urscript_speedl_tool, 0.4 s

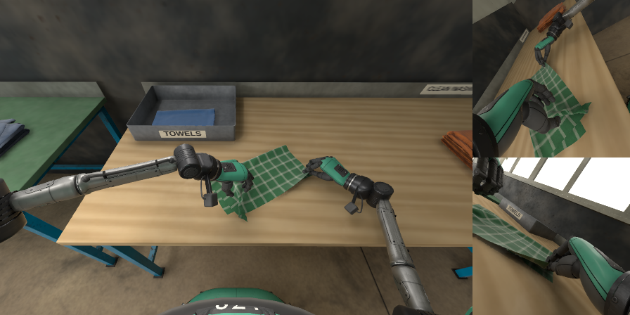R 267 545 418, -46 75 47, -45 -66 60, 0, tips 13 48 124, 23 51 126, 2 49 126, -13 47 121, -28 49 110. L 7 497 306, 9 100 5, -92 10 -39, 32, tips 15 -23 124, 21 -70 125, 4 -70 125, -13 -71 121, -28 -72 109. Base. Head 0 45. Camera 569, 0 74 67, 100 0 0

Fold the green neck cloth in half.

speedl(in_tool([0.000, 0.000, 0.000, 0.00, 0.00, 0.00]), a=5) # right
rq_move(254) # right
set_thumb([0.000, 0.000, 0.000]) # right
set_index([0.000, 0.000, 0.000]) # right
set_middle([0.000, 0.000, 0.000]) # right
set_ring([0.000, 0.000, 0.000]) # right
set_little([0.000, 0.000, 0.000]) # right
speedl(in_tool([-0.030, -0.016, 0.042, -0.12, 0.03, 0.36]), a=5) # left
rq_move(170) # left
set_thumb([0.000, 0.000, 0.000]) # left
set_index([0.000, 0.000, 0.000]) # left
set_middle([0.000, 0.000, 0.000]) # left
set_ring([0.000, 0.000, 0.000]) # left
set_little([0.000, 0.000, 0.000]) # left
set_base([0.000, 0.000, 0.000])
set_head([0.00, 0.00])
